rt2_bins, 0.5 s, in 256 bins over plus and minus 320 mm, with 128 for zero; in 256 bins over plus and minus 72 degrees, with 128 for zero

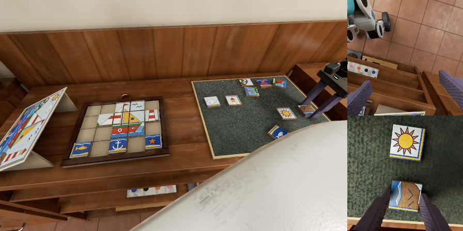R 213 -717 27, 0 0 -100, 88 -47 0, 55. L 280 359 284, 0 0 -100, 0 100 0, 128. Base. Head -30 50. Camera 137 -38 466, 56 -32 -77, -50 -87 0

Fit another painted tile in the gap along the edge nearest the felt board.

0 129 131 137 128 128 128 165 128 128 128 128 128 128 0 128 128 128 128 128
